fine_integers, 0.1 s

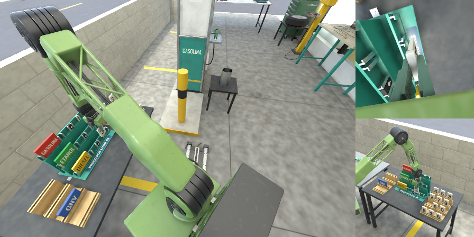R 821 41 139, 0 0 -100, -88 -48 0, 12. Base. Camera -8 136 966, 44 -50 -75, -75 -66 0
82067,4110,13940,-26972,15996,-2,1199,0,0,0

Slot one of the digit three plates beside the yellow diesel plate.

81112,8902,14036,-26961,15984,42,742,2,-3,-1
